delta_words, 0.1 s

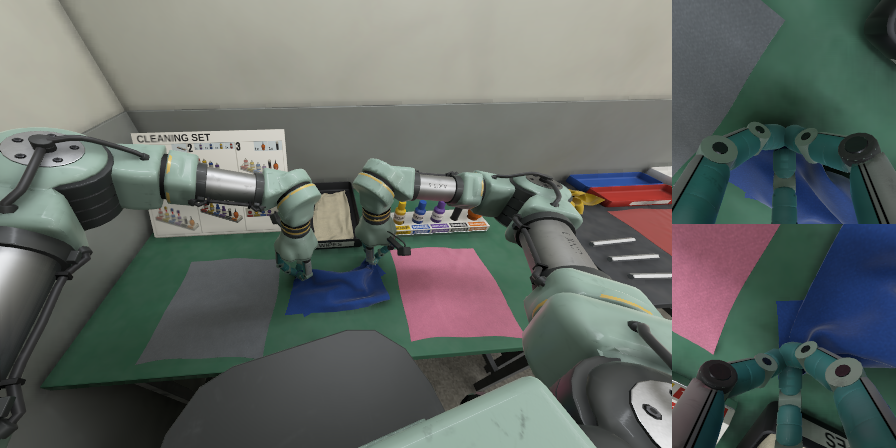R 102 472 376, 10 99 5, -99 10 -6, 0, tips 0 -5 146, 8 -1 147, -2 7 145. L -98 475 331, -10 99 -1, 33 4 94, 0, tips 0 7 144, 5 -2 145, -10 -5 144. Base. Head -17 43. Camera 507, 0 69 73, 100 0 0

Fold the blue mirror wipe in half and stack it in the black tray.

R down 9 away 10 tipaway 0 open 36t500525483i465485470m526479473 L down 6 away 7 ccw 1t500493497i487507492m512506493 B500500500 E500500
